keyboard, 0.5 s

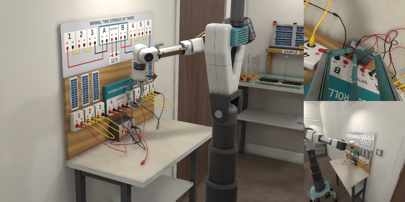R -82 663 2247, -10 99 6, -49 0 -87, 4, tips 0 -12 199, 3 3 199, -7 6 198. Base. Camera 1631, 0 27 96, 100 0 0

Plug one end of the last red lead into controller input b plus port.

> a8 f2 w5 q1 x4
